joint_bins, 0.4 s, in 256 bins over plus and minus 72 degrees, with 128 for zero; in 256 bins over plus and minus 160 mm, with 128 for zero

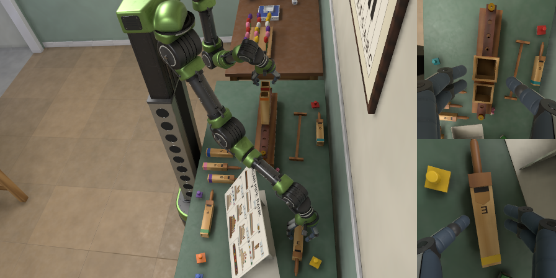R joints 35 24 49 7 -40 141, 524 -566 75, -19 -24 -95, -98 9 17, 49, tips 0 -33 145, 12 33 146, -12 33 146. L joints -46 -5 134 -37 -105 -156, 352 63 357, -3 25 -97, 100 1 -2, 56, tips 0 37 145, 12 -36 147, -12 -36 147. Torso joints 783. Base. Camera 458 -1216 1481, -22 62 -76, 98 16 -14

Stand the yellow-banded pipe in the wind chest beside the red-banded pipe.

128 131 119 129 134 127 99 128 128 128 128 128 128 128 128 128 128 132 126 127 128 128 113 128 128 128 128 128 128 128 128 128 128 128 128 128
